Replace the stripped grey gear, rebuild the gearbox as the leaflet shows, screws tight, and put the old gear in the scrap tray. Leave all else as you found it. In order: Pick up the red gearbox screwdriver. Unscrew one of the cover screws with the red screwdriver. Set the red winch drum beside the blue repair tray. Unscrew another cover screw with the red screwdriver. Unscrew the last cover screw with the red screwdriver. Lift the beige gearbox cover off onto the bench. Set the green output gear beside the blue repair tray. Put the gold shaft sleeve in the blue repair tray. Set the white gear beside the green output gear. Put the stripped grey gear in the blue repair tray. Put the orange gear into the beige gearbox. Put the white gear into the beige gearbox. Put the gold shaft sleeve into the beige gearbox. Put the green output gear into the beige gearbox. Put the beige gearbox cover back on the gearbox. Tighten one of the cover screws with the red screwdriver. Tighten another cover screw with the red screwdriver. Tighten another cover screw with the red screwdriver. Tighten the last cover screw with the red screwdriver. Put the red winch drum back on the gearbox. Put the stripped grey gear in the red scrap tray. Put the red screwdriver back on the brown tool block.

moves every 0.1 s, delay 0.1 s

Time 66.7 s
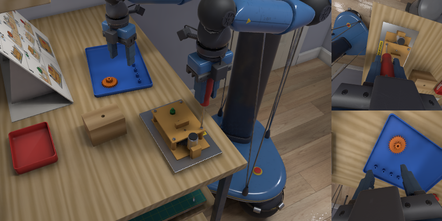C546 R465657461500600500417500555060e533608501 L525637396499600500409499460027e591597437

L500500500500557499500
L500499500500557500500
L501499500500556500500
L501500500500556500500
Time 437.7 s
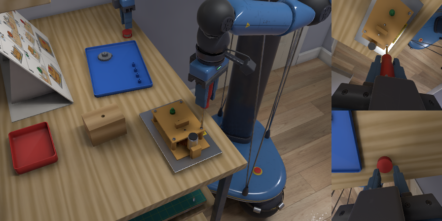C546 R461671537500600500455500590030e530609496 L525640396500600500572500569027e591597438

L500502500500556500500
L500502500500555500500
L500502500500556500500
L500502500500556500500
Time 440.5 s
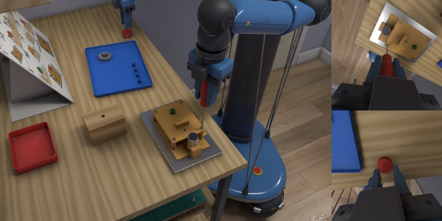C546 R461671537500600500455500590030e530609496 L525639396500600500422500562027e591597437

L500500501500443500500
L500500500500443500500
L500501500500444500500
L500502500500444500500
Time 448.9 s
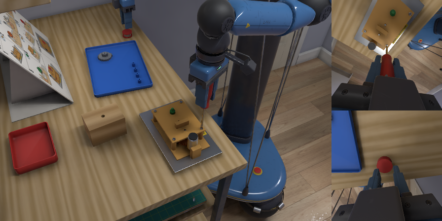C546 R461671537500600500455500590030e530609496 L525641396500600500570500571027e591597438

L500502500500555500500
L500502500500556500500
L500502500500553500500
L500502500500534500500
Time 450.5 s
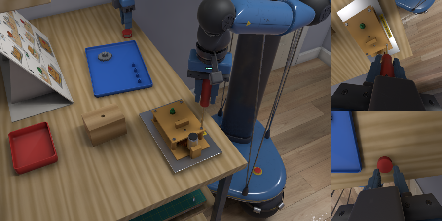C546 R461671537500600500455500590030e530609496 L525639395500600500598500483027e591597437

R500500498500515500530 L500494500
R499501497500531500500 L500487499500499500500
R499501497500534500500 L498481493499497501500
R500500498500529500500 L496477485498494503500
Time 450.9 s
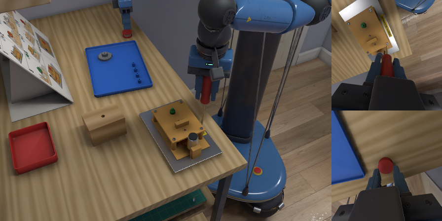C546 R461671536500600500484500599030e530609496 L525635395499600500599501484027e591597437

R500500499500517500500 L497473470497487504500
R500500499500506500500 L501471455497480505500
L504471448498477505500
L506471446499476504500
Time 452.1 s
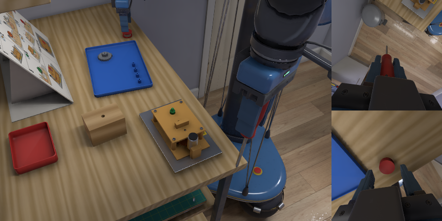C546 R461671535500600500506500600060e530609496 L536597335495600493565509575027e583568401

L507490489501492499500
L502497498
L500499501500500500500
hold
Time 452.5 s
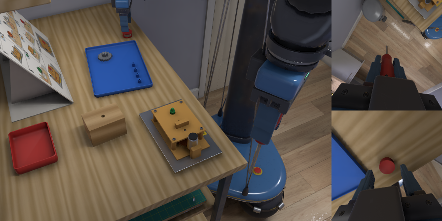C546 R461671535500600500506500600060e530609496 L538594330496600494557507582027e583561395

R500502500 L500500500
R500514500
R500526500
R500523501
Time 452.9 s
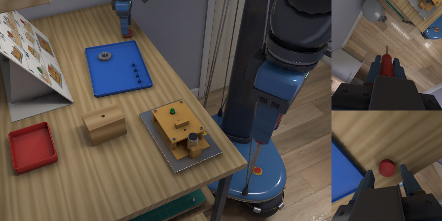C546 R461675535500600500506500600060e530609496 L538594330496600495557507582027e583561396

R500513501
R501505500
hold
R501500500
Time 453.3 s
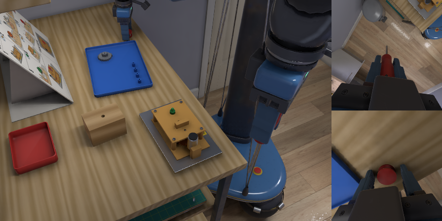C546 R461681535500600500506500600060e529609496 L538594330496600494557507582027e583561395

R500500500500500500460
R500500500500500500460
R500500500500500500460
R500500500500500500460
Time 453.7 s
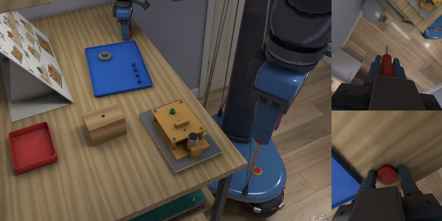C546 R461681535500600500506500600046e529609496 L538594330496600495557507582027e583561395

R500500501500500500461
hold
R500500500
hold
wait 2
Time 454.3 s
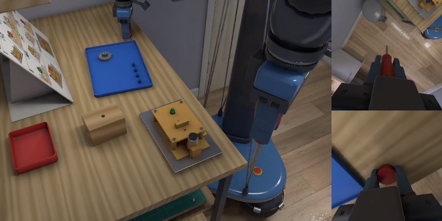C546 R461681535500600500506500600038e529609496 L538594330496600494557507582027e583561396

hold
R500489500
R500478498
R497475489499503500500
R493478477499506500500
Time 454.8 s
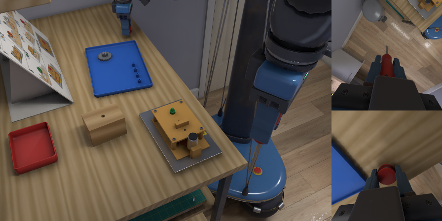C546 R461675534500600500506500600038e530609496 L538594330496600494557507582027e583561396

R488484460500509500500
R486490445500512500500
R488492438499513500500
R491491436499514500500
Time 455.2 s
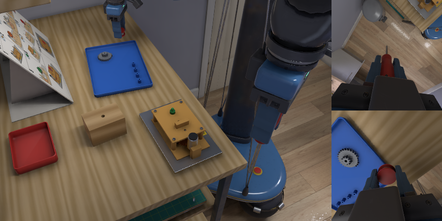C546 R455668514500600501522499598038e533608496 L538594330496600494557507582027e583561396

R497490436499514500500
R503490436499514500500
R512491437498514500500
R519492438498514500500
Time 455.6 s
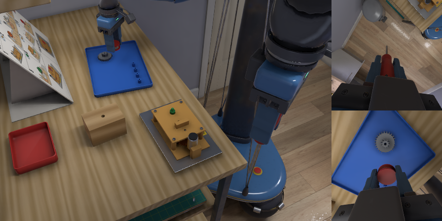C546 R455664486500600501542499591038e534608498 L538594330496600494557507582027e583561396

R526493441499514500500
R532493444499514500500
R536492446499514500500
R539493448499514500500
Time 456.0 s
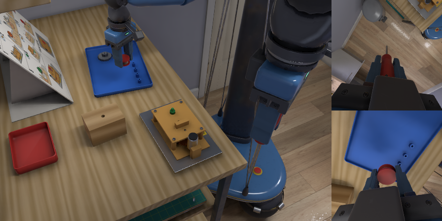C546 R468660460499600501561500579038e535608502 L538594330496600494557507582027e583561396

R540494449499514499500
R539494449498514499500
R539494448499514499500
R539493448499514499500
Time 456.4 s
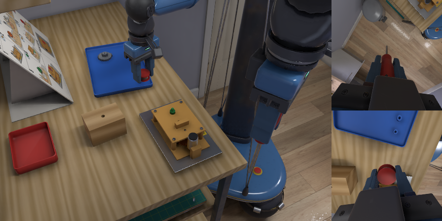C546 R485658437499600501576500565038e531608503 L538594330496600494557507582027e583561396

R538492448499513499500
R537494451499513499500
R528503463499510499500
R518512476499506500500
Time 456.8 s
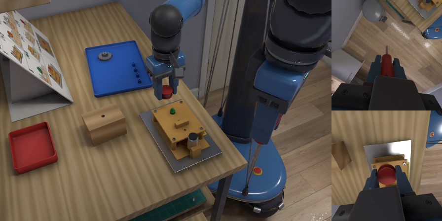C546 R502655416500600500587500548038e525609493 L538594330496600494557507582027e583561396

R509513488499503500500
R502510497
hold
R500502501
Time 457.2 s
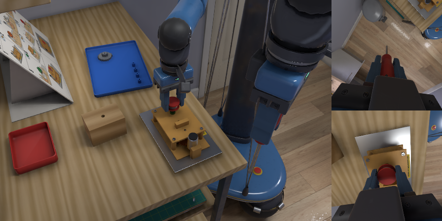C546 R505660411500600500589500545038e525608489 L538594330496600495557507582027e583561395

R500500500
hold
hold
hold
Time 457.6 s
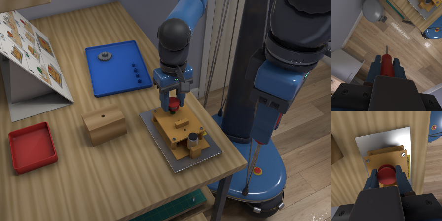C546 R505661411500600500589500545038e525608489 L538594330496600495557507582027e583561396

R500502500
R500504501
R500505501
R501506500
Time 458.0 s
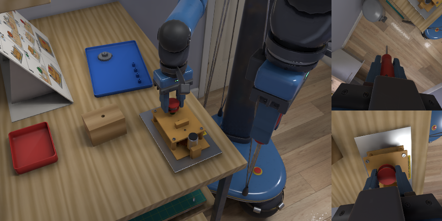C546 R505662411500600500589500545038e525608489 L538594330496600494557507582027e583561395

R501504500
hold
hold
hold
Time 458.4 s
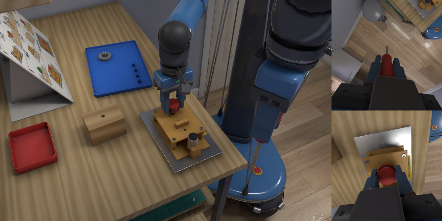C546 R505662411500600499589501545038e525608489 L538593330496600494557507582027e583561396

R500503501
R500501501
hold
R499501500
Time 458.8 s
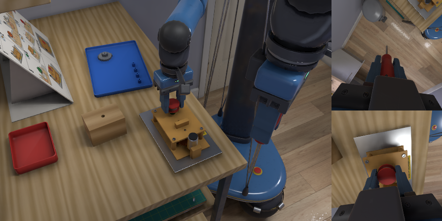C546 R505662411500600499589501545038e525608489 L538594330496600494557507582027e583561396

R500501499
hold
hold
R501500500
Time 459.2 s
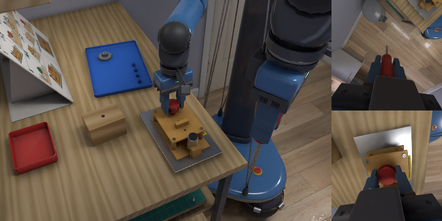C546 R505662411500600500589500545038e525608489 L538594330496600494557507582027e583561395

R501500501
R501500502
hold
R500500502
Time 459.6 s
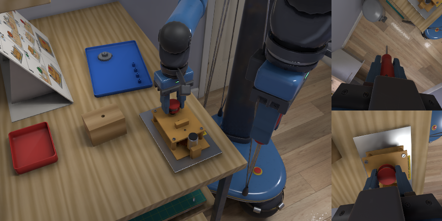C546 R506663411500600499589501545038e525608489 L538594330496600495557507582027e583561395

hold
R499500502
hold
R498500501501500500500
hold
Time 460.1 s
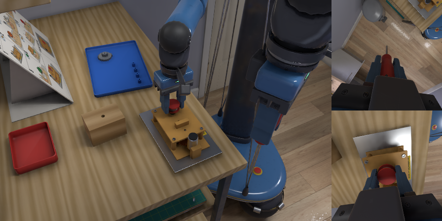C546 R505663411500600499589501545038e525608489 L538594330496600495557507582027e583561395

R498500500
hold
R499500500
R500500500
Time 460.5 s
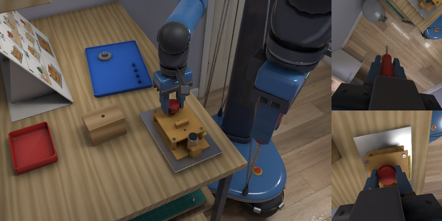C546 R505663411500600500589500545038e525608489 L538594330496600494557507582027e583561396

hold
hold
R500499501
hold
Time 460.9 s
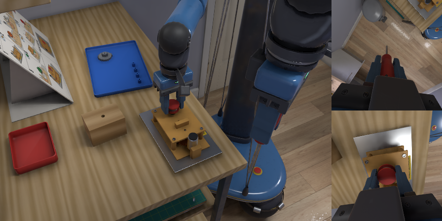C546 R505663411500600500589500545038e525608489 L538594330496600495557507582027e583561396

hold
R500501501
R500503501
hold
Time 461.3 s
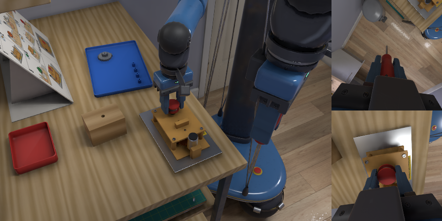C546 R505663411500600500589500545038e525608489 L538594330496600495557507582027e583561396

hold
hold
R500504501
R500509501
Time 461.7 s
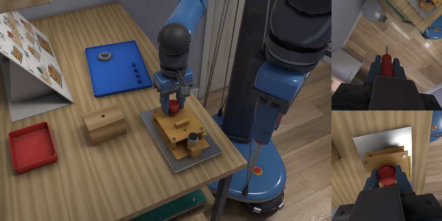C546 R505664411500600500589500545038e525608489 L538594330496600495557507582027e583561395

R500510501
R499513501
R499513501
hold
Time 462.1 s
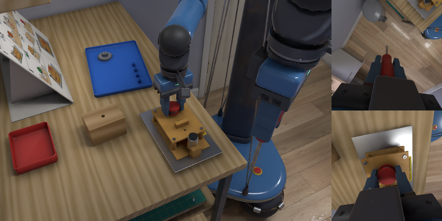C546 R505665411500600499589500545038e525608488 L539593331496600494557507582027e583561396

hold
R499508501
R499503501
R499498501
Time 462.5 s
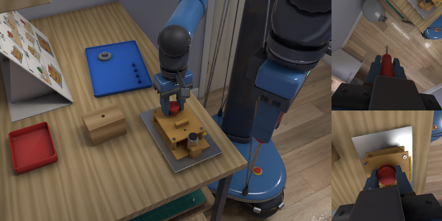C546 R505665411500600500589500545038e525608488 L538594330496600494557507582027e583561396

R499494501
R499493501
hold
hold
R499500501
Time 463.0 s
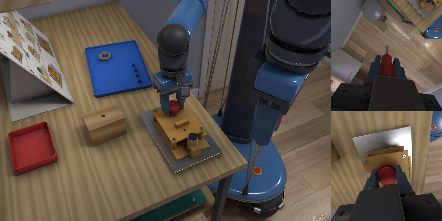C546 R505664411501600500589499545038e525608489 L538594330496600495557507582027e583561395

R499503501
hold
hold
hold
R499500501500500500522
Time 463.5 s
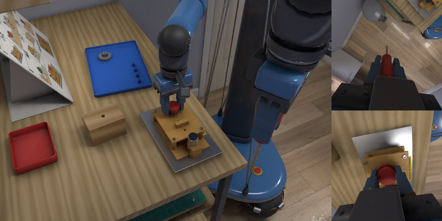C546 R505664411500600500589500545038e525608489 L538594330496600494557507582027e583561396

hold
hold
hold
R500500501
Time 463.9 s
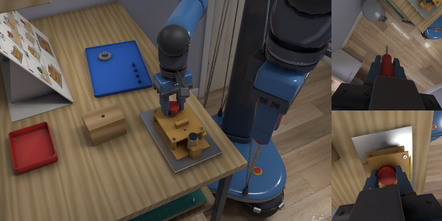C546 R505664411501600499589500545047e525608489 L538594330496600495557507582027e583561396

hold
R501493500
R500482500
R497477503500500500482
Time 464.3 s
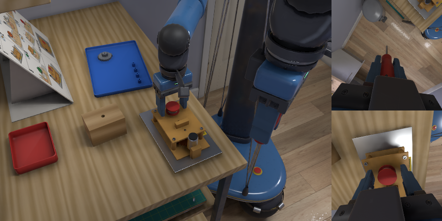C546 R505663411500600500589500545060e525608489 L538594330496600494557507582027e583561396

R492479510
R484488523
R473499536
R466507545
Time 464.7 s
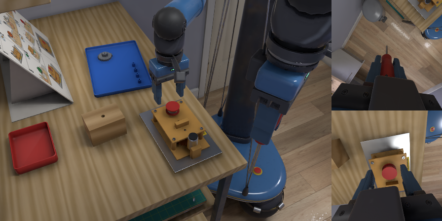C546 R501655416500600499589500545053e525609492 L538594330496600495557507582027e583561395

R464508548
R463508549
R463507549
R463507549
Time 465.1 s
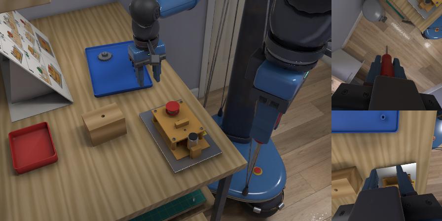C546 R485658437501600499589499545042e530608503 L538594330496600494557507582027e583561396

R463508549
R463508549
R464508549
R464509550
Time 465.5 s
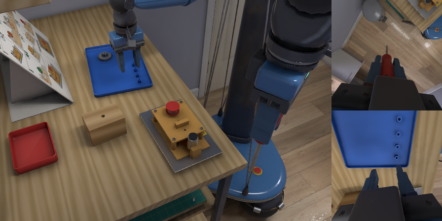C546 R469661459501600499589500545042e535608503 L538594330496600495557507582027e583561395

R464508551
R465508551
R466508551
R470507545
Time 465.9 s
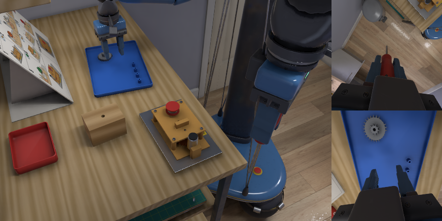C546 R454665481501600499589500545042e531609498 L538594330496600494557507582027e583561395

R477505534
R485503521
R493501509
hold
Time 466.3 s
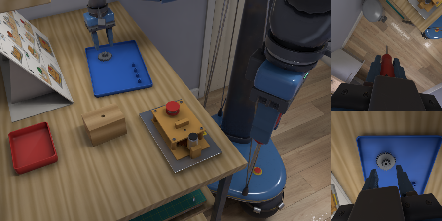C546 R443668496501600499589500545042e523609497 L538594330496600494557507582027e583561396

hold
hold
hold
hold
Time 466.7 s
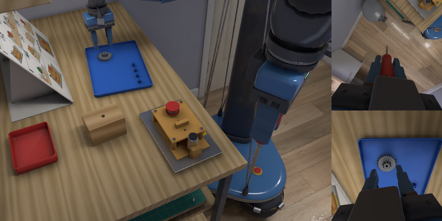C546 R443668496500600500589500545042e523609497 L538594330496600495557507582027e583561396

R500515500
R501528500
R501523500
R500512500
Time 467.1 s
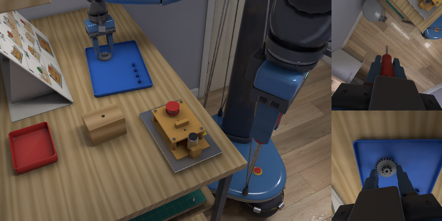C546 R443676496501600500589500545042e523609497 L538594330496600494557507582027e583561396

R499505500
hold
hold
R501499500500500500460
R501500500500500500460
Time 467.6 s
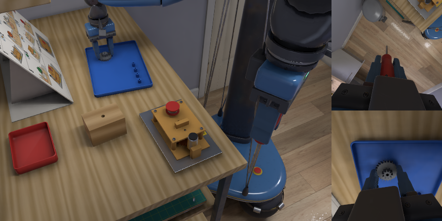C546 R443678496500600500589500545042e522609497 L538594330496600494557507582027e583561396

R500500501500500500460
hold
R500499500500500500460
hold
hold
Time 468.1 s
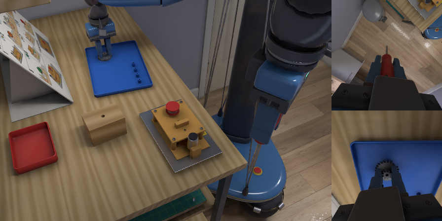C546 R443678496500600500589500545022e522609497 L538594330496600495557507582027e583561396

hold
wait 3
R500489500
R500478498
R497471488
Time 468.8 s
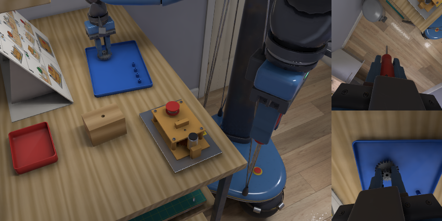C546 R443674496500600500589500545021e522609497 L538594330496600494557507582027e583561396

R494468475
R491469459500500500500
R488471447
R487471443
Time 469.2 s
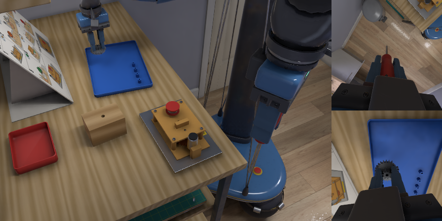C546 R440661482500600500589500545021e520608496 L538594330496600494557507582027e583561396

R486471442
R487470442
R487470444
R487471447
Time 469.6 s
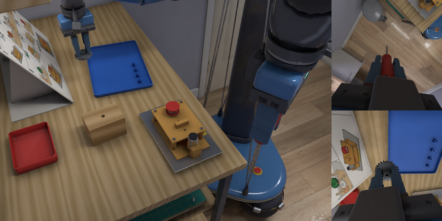C546 R434647456500600500589500545021e507606489 L538594330496600494557507582027e583561396

R488473449
R487474448499500501500
R484473446498500502500
R485472445
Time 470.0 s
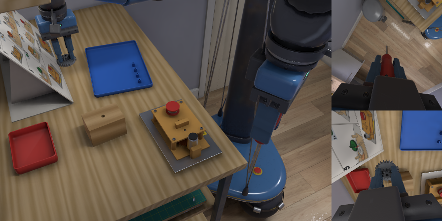C546 R428635433499600500589501545021e494600477 L538594330496600494557507582027e583561396

R487472446499500501500
R491476456
R494482469499500500500
R497491485
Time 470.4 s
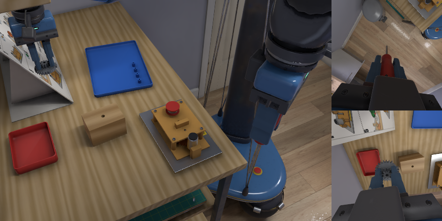C546 R423624411498600499589502545021e484590462 L538594330496600495557507582027e583561396

hold
R500499501
R500499501
hold
